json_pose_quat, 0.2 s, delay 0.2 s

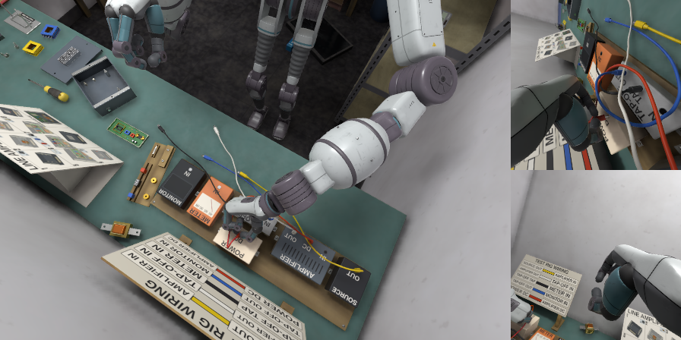R 683 -99 1234, 61 30 -73, 78 -5 63, 5, tips 24 40 133, 26 77 135, 9 54 93. L 894 183 901, 69 7 -72, 5 99 15, 1, tips 24 -39 135, 28 -65 136, 9 -56 79. Base. Camera 932 239 1650, -31 -11 -94, -40 92 3
{"right": {"position": [0.683, -0.099, 1.234], "rotation": [0.126, 0.640, 0.676, 0.344], "gripper": 0.005, "thumb": [0.024, 0.040, 0.133], "index": [0.026, 0.077, 0.135], "middle": [0.009, 0.054, 0.093]}, "left": {"position": [0.894, 0.183, 0.901], "rotation": [0.369, 0.052, 0.926, 0.059], "gripper": 0.001, "thumb": [0.024, -0.039, 0.135], "index": [0.028, -0.065, 0.136], "middle": [0.009, -0.056, 0.079]}, "base": [0.000, 0.000, 0.000]}

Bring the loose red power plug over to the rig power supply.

{"right": {"thumb": [0.025, 0.040, 0.133], "middle": [0.009, 0.054, 0.092]}, "left": {"position": [0.899, 0.180, 0.898], "rotation": [0.406, 0.043, 0.912, 0.042], "gripper": 0.000, "thumb": [0.025, -0.048, 0.131], "index": [0.029, -0.058, 0.132]}}
